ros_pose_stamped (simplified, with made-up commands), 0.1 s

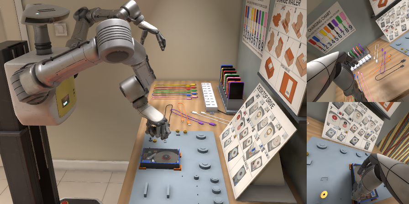R 519 -105 80, 2 4 -100, 86 -52 0, 18, tips 16 26 123, 18 72 124, 6 46 80, -11 44 71. L 451 419 336, 0 0 -100, -100 0 0, 104, tips 9 10 133, 25 -112 135, 6 -113 135, -11 -113 131. Base. Camera 605 -1133 662, -9 92 -38, 100 9 -2
right_pose: {position: {x: 0.5193, y: -0.1052, z: 0.0803}, orientation: {x: -0.871, y: -0.490, z: -0.019, w: 0.011}}
right_gripper: {position: 0.0176}
right_thumb: {thumb_x: 0.0155, thumb_y: 0.0256, thumb_z: 0.1226}
right_index: {index_x: 0.0178, index_y: 0.0724, index_z: 0.1237}
right_middle: {middle_x: 0.0063, middle_y: 0.0465, middle_z: 0.0804}
right_ring: {ring_x: -0.0106, ring_y: 0.0437, ring_z: 0.0712}
left_pose: {position: {x: 0.4512, y: 0.4191, z: 0.3355}, orientation: {x: -0.707, y: 0.707, z: -0.002, w: 0.000}}
left_gripper: {position: 0.1037}
left_thumb: {thumb_x: 0.0088, thumb_y: 0.0099, thumb_z: 0.1331}
left_index: {index_x: 0.0249, index_y: -0.1125, index_z: 0.1348}
left_middle: {middle_x: 0.0065, middle_y: -0.1126, middle_z: 0.1353}
left_ring: {ring_x: -0.0114, ring_y: -0.1133, ring_z: 0.1313}
base: {forward: 0.0000, left: 0.0000, turn_left: 0.000}

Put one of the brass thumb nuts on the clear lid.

right_pose: {position: {x: 0.5167, y: -0.0905, z: 0.0806}, orientation: {x: -0.808, y: -0.589, z: -0.017, w: 0.009}}
right_gripper: {position: 0.0136}
right_thumb: {thumb_x: 0.0161, thumb_y: 0.0297, thumb_z: 0.1226}
right_index: {index_x: 0.0183, index_y: 0.0702, index_z: 0.1237}
right_middle: {middle_x: 0.0062, middle_y: 0.0467, middle_z: 0.0806}
right_ring: {ring_x: -0.0106, ring_y: 0.0437, ring_z: 0.0711}
left_pose: {position: {x: 0.4512, y: 0.4189, z: 0.3355}, orientation: {x: -0.707, y: 0.707, z: -0.002, w: 0.001}}
